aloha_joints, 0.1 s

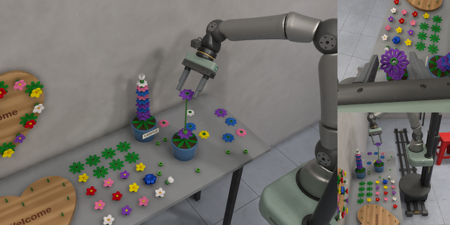R joints 0 15 21 97 42 72 78, 446 295 306, -22 67 -71, 95 31 0, 57. Torso joints 399. Camera -311 879 1050, 62 -42 -66, -55 -83 1
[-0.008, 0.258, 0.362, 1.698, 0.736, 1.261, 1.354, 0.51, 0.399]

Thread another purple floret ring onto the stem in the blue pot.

[-0.009, 0.264, 0.361, 1.713, 0.738, 1.245, 1.339, 0.46, 0.399]
